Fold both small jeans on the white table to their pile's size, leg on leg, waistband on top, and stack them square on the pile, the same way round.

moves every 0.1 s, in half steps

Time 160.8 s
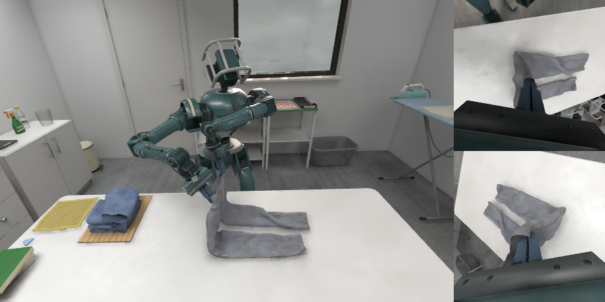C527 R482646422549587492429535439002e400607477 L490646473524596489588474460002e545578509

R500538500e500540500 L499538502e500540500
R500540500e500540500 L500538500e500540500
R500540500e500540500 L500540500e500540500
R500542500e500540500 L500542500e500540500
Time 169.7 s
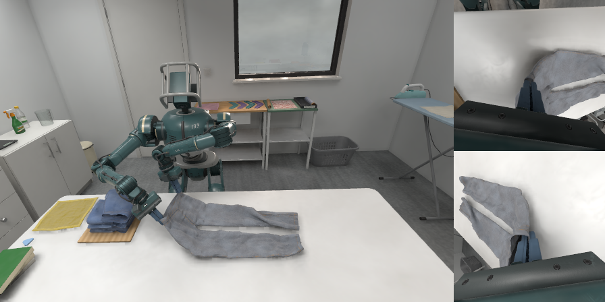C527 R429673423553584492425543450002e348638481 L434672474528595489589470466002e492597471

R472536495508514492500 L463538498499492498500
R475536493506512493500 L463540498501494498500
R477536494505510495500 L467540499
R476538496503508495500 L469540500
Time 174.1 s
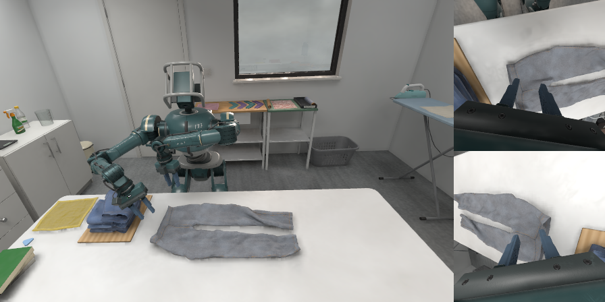C527 R416660423543590493413540473040e346630483 L432660473516598492589483458041e498595471

B502529501
B502533501
B502535500
B502537500
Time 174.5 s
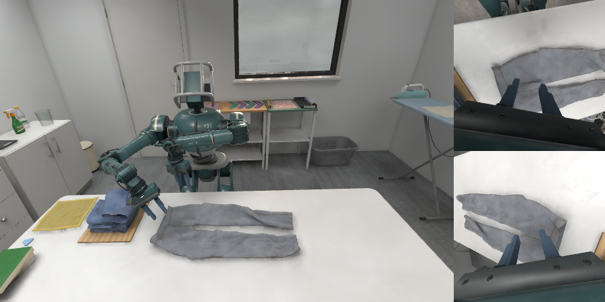C527 R430660422543590493413540472040e359630482 L445660472515599492589483458041e512595470

B503538500
B503538501
B502538501
B502537501
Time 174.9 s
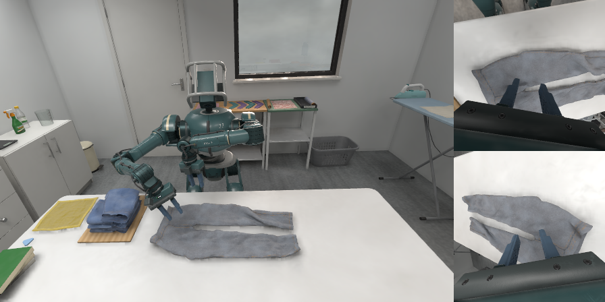C527 R446660421543590493413540472040e375630481 L461660470515599493589483459041e528595469

B502535500
B502532500
B502528500
B502524500
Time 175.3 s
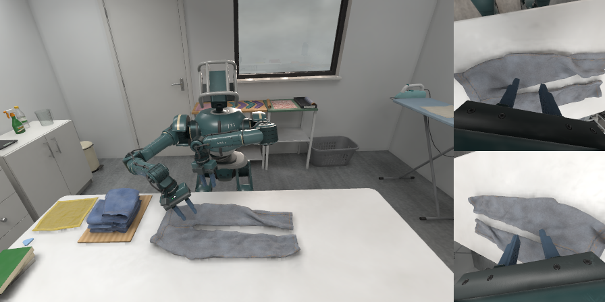C527 R460660420543590493413540472040e389630480 L475660469515599492589483459041e541595468

B501520500
B501515500
B500510500
B500505500
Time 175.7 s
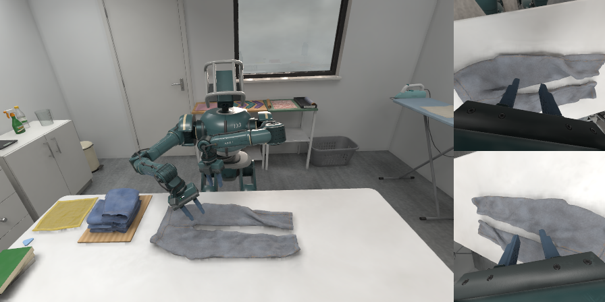C527 R466660419543590493413540472040e396630479 L482660469515599492589483459041e548595467

hold
hold
hold
hold
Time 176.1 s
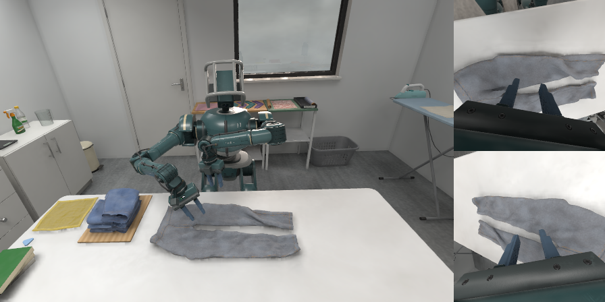C527 R466660419543590493413540472040e396630479 L482660469515599492589483459041e548595467

R489500524505512503500 L538500492502510501500
R477502546509526505500 L575502483503520503500
R472504557511532507500 L593502479505524503500
R473504555512532508500 L588504480505524503500
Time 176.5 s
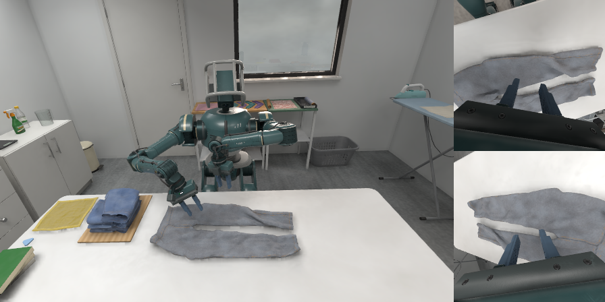C527 R463661427540591491409538487040e390630484 L494660466513599493584485449041e562596467

R471504552513532506500 L584506479503524503500
R474506551513532506500 L584506481503524503500e591506523
R476508551512532508500 L581506483504524501500
R476508550512532508500 L577508484504524501500
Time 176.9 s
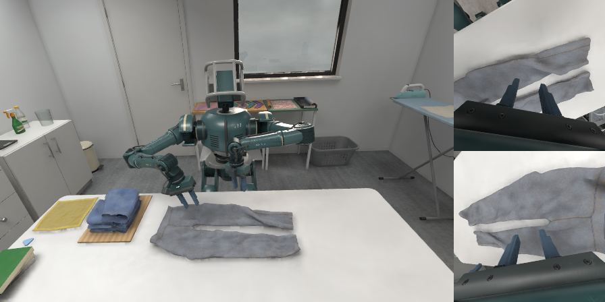C527 R457662437533594491407534512040e383629490 L512662462509599493574488434041e582598472

R475508547513532506500 L575510483505524503500
R475510547513532506500 L571510484505524503500
R477510546512532508500 L568510485503524503500
R478512544512532508500 L564510486504524501500
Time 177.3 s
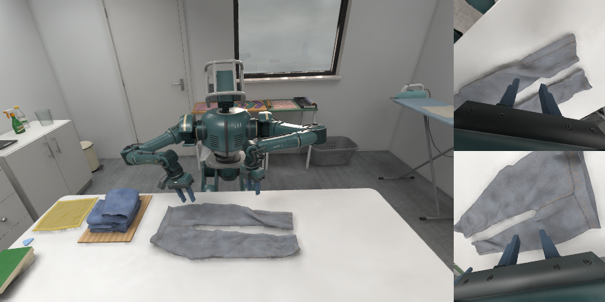C527 R452664447527596492411528537040e378629496 L527664458506600495562492422041e597603479

R480512542511532505500 L561512488504524501500
R481512540511532505500 L557512488503526503500
R481512538512532508500e487490519 L555514490503526503500e540512536
R481514538512530508500 L551514489505524503500e535510532
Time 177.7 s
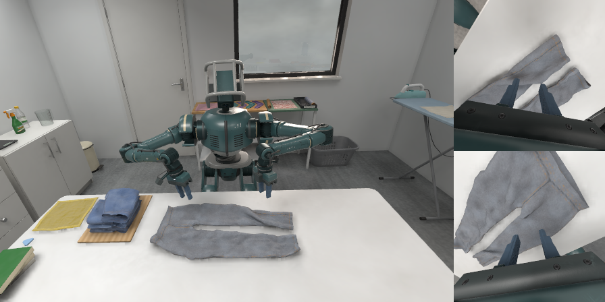C527 R448666456521598494422521559040e375628500 L539666456503600496547495412041e607607486

R482514537512530508500 L546514490503524503500e533510532
R484514535513532506500 L541514493503524503500
R485514533513532506500 L539514494503524503500
R485516531511532507500 L535514495503524503500
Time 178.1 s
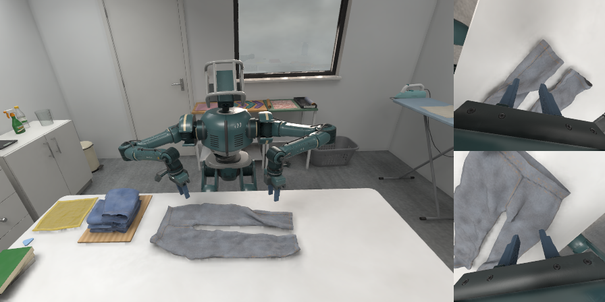C527 R445669463516599498436512576040e373627504 L548669454500600499531499405041e614609492

R486516529509530506500 L532516496502522501500
R488518528505530505500 L530518496502520501500
R489522526502528507500 L528522495500518500500
R489526524502528507500 L528524497500518500500
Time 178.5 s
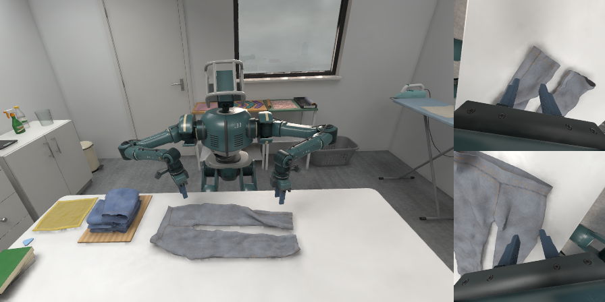C527 R442673469511599499454506589040e371628507 L555673453500600500516500401041e617611496

R490528522502528507500 L528528497500518500500
R490530522503528505500 L526530497500518500497
R490534522502528507500 L521532497500518500500
R490536520502530507500 L519534497500518500500
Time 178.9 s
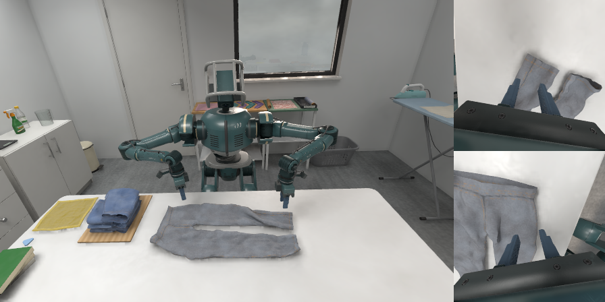C527 R440680474506600499473503596040e370629510 L560679453500600500503500400038e619614499

R491538518502530507500 L517536498500518500500
R491538518503528505500 L515536498500518500500
R493540517503528505500 L511536499500518500500
R494538515502526507500 L508536500500516500500
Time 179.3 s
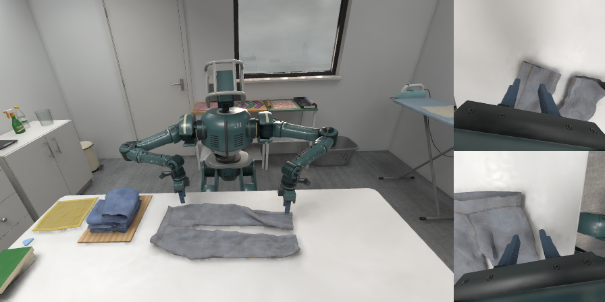C527 R438688477502600500494500600040e370632512 L563687452500600501490501401038e620617500

R497524510501516504500 L506524500498510499500
R499508502
L500500500500502500500
R500500500
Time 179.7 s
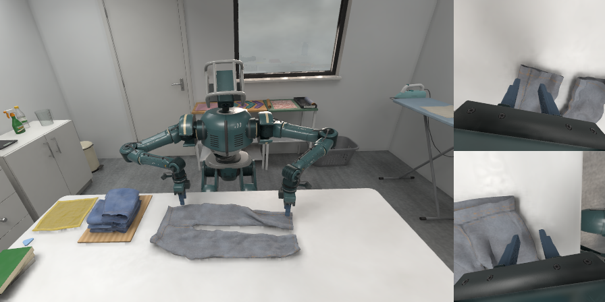C527 R437691478500600500501500600040e370633512 L564690452500600500485500401038e620618501

hold
R500500500
R501508498 L500508500e501498498
R499518496 L499518502e499498498
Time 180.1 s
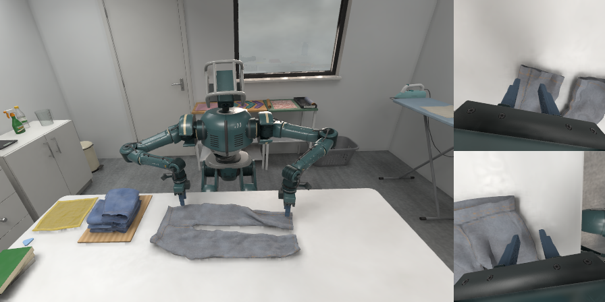C527 R438692478500600500501500600040e370633512 L564691452500600500484500401038e620618500

R499522496 L499524502
R499522496 L499524502
R501520496 L499524502
R501522496 L501522502
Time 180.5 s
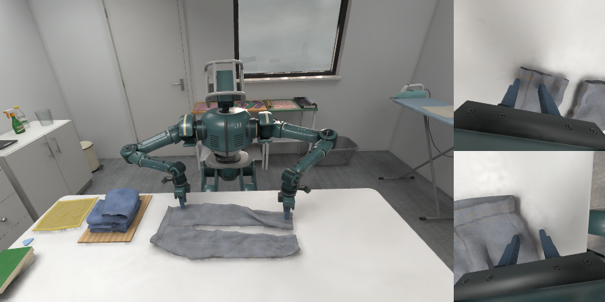C527 R437697477500600500501500600040e370635512 L564696453500600500484500401038e619619500

R501522496500502500500 L501524502
R499520498 L502522501
R499512498 L500514500
R501504498500500500495 L500506500500500500495
